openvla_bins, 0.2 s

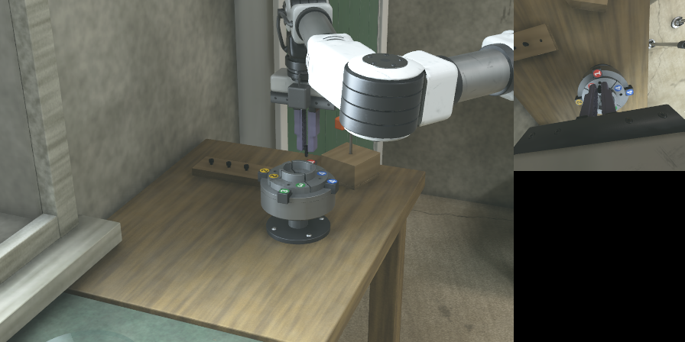R 84 -47 1374, 3 90 43, 91 15 -38, 9. Base. Camera 687, -3 -90 -43

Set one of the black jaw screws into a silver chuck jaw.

128 131 128 128 128 128 1 128 128 128
